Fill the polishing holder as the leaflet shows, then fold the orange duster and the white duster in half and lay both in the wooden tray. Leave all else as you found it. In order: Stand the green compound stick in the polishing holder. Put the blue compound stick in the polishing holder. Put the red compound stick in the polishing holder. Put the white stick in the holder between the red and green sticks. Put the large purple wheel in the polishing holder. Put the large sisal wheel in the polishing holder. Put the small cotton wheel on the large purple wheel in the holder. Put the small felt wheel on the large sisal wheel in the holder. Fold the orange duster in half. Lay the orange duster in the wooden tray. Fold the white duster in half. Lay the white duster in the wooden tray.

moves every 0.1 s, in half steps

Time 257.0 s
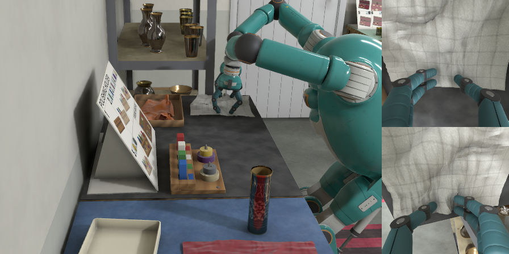C522 R540659728489599501401488508032t500474645i512524647m488524647e595577779 L535659681489599501599511492033t500526646i512476647m488476647e545582608

R471502503500500503500 L471504503500500503500
R464502503 L463504502
R461504503500500503500e479492486 L460504501501500504500t500496499
R461504503t500503499 L460504501
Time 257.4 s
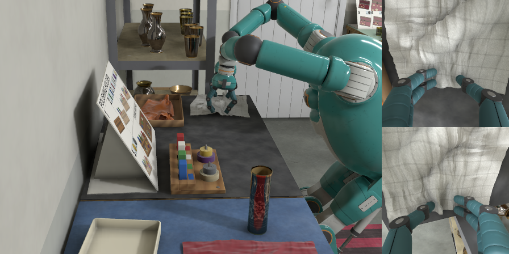C522 R534659729488599501401488508036t500471646i512524647m488524647e592576777 L529659681487599501599513492036t500528646i512476647m488476647e545583608

R465506505501500504500t500506499 L466504502t500495499
R475504504 L473504501500500503500
R484504503t500507499 Lt500496499
hold
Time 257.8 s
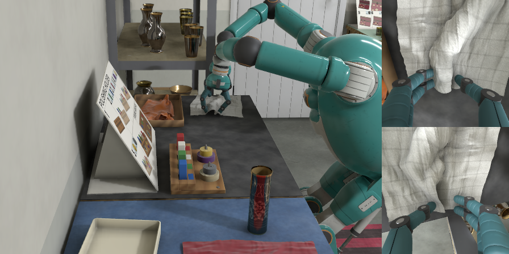C522 R529659729487599501401487508033t500474646i512524647m488524647e589575775 L524659681486599501599514492033t500526645i512476647m488476647e545584609

Rt500505499
hold
Lt500498500
hold
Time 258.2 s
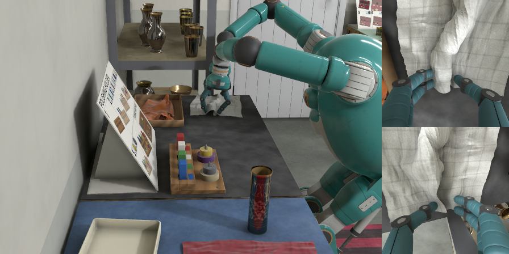C522 R529659729486599501401486508030t500477645i512524647m488524647e589575775 L524659681486599501599514492032t500525645i512476647m488476647e545584609

R497504503499500496500
R496504501500500487500t500501500
R496506501499500483500 Lt500499501
R496506501497500484500t500499500
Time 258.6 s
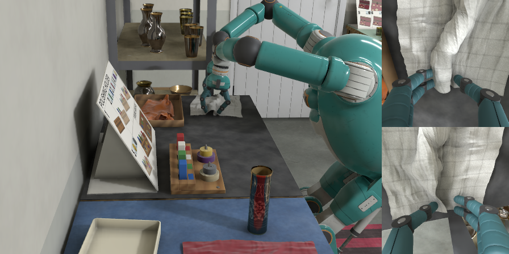C522 R528660729496600500400496508029t500478645i512524647m488524647e586575773 L524659681486599501599514492032t500525645i512476647m488476647e545584609

R497504500500500490500 L497502500
Rt500498500 Lt500499500
hold
Rt500498501
Rt500497501
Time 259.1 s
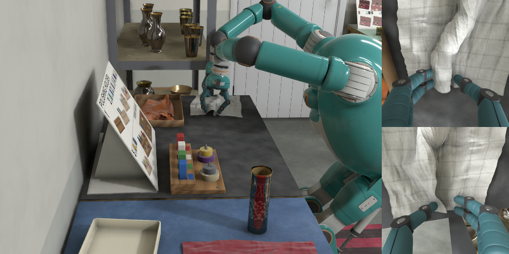C522 R528660729499600500400499508029t500477645i512524647m488524647e584576772 L524659681486599501599514492032t500525646i512476647m488476647e545584609

R503494500499500506500 Lt500500499
R506486501500500513500
R514484499500500516500
R523488497501500514500
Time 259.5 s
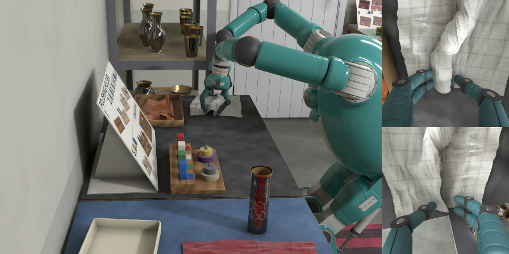C522 R531657729490599500401490508032t500474646i512524647m488524647e589575775 L524659681486599501599514492032t500525645i512476647m488476647e545584609

R526498497500500510500t500501500 Lt500499500
R526506497501500504500
R520512499 Lt500499501
R510512500
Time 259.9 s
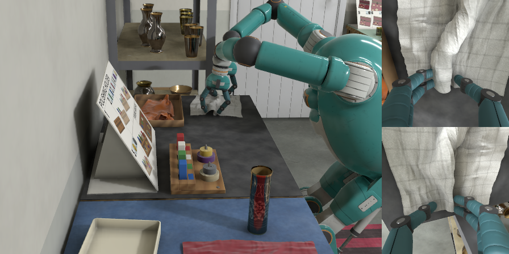C522 R535659729487599501401486508031t500475646i512524647m488524647e593576777 L524659681486599501599514492032t500525645i512476647m488476647e545584609

R510508500
R514504499
R524504498t500498500
R534502498
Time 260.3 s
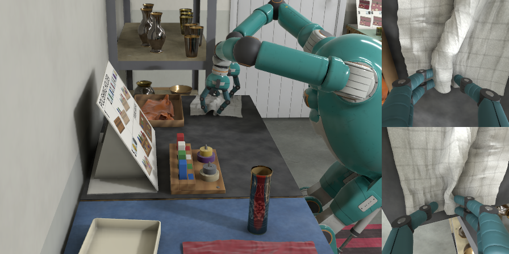C522 R539659728486599501401486508029t500477645i512524647m488524647e595577778 L524659681486599501599514492032t500525646i512476647m488476647e545584609

R537502498t500496501
R534502498
R533502496
R530502496 Lt500500499
